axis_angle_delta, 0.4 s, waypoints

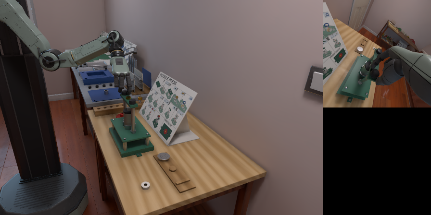R 379 519 1013, 0 0 -100, 99 -12 0, 10, tips 0 35 149, 39 74 150, 8 54 83, -14 50 75. Base. Camera 1431 277 1397, -84 36 -40, 38 93 3

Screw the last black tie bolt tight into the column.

position: 0.0 0.1 -0.1; rotation: 0.93 -0.27 -0.25 0.3; gripper: 0.0; thumb: 1.4 1.4 0.0; index: -0.8 -1.6 -0.3; middle: 0.0 0.0 -0.1; ring: 0.0 0.0 -0.1
base: 0.0 0.0 0.0
